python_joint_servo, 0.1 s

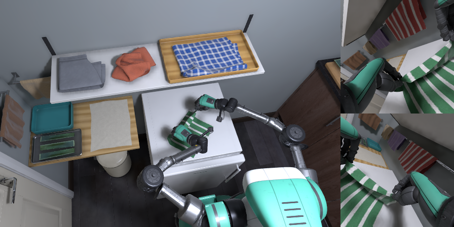R joints 97 19 -92 70 95 -29 -4, 652 94 144, 20 31 -93, 58 73 37, 0, tips 15 37 125, 21 51 126, 4 48 126, -13 47 122, -28 49 110. L joints 121 51 -122 125 39 -91 116, 529 235 125, 32 18 -93, -75 -55 -36, 0, tips 15 -36 126, 22 -49 125, 5 -50 126, -13 -47 121, -27 -49 109. Torso joints 236. Base. Camera 19 432 1360, 45 -13 -88, -19 -98 4
right.servo_j([1.690, 0.327, -1.613, 1.213, 1.658, -0.500, -0.062])
right.gripper.move(0.000)
right.move_thumb(0.015, 0.037, 0.125)
right.move_index(0.021, 0.051, 0.126)
right.move_middle(0.004, 0.048, 0.126)
right.move_ring(-0.013, 0.047, 0.122)
right.move_little(-0.028, 0.049, 0.110)
left.servo_j([2.114, 0.890, -2.134, 2.180, 0.673, -1.581, 2.022])
left.gripper.move(0.000)
left.move_thumb(0.015, -0.036, 0.126)
left.move_index(0.022, -0.049, 0.125)
left.move_middle(0.005, -0.050, 0.126)
left.move_ring(-0.013, -0.047, 0.121)
left.move_little(-0.027, -0.049, 0.109)
torso.move(0.236)
base.move(0.000, 0.000, 0.000)

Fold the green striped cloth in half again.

right.servo_j([1.696, 0.362, -1.633, 1.265, 1.642, -0.527, -0.026])
right.move_thumb(0.016, 0.050, 0.120)
right.move_index(0.020, 0.044, 0.123)
right.move_middle(0.005, 0.043, 0.124)
right.move_ring(-0.013, 0.046, 0.122)
right.move_little(-0.028, 0.050, 0.110)
left.servo_j([2.095, 0.887, -2.119, 2.196, 0.705, -1.583, 2.040])
left.move_thumb(0.016, -0.051, 0.121)
left.move_index(0.021, -0.041, 0.122)
left.move_middle(0.004, -0.047, 0.124)
left.move_ring(-0.013, -0.047, 0.122)
